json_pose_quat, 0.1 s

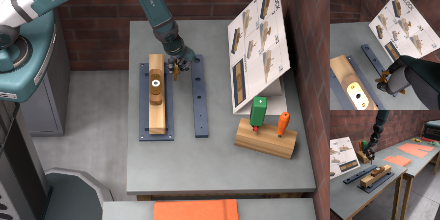R 486 262 171, -29 -12 -95, 85 42 -31, 5, tips 15 32 124, 16 59 126, 6 45 63. Camera 624 -888 1603, -9 56 -82, 99 15 0
{"arm": {"position": [0.486, 0.262, 0.171], "rotation": [0.094, -0.524, -0.837, 0.128], "gripper": 0.005, "thumb": [0.015, 0.032, 0.124], "index": [0.016, 0.059, 0.126], "middle": [0.006, 0.045, 0.063]}}

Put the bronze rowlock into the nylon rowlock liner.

{"arm": {"position": [0.458, 0.257, 0.173], "rotation": [0.100, -0.527, -0.834, 0.127], "gripper": 0.000, "thumb": [0.017, 0.049, 0.119], "index": [0.018, 0.044, 0.120]}}
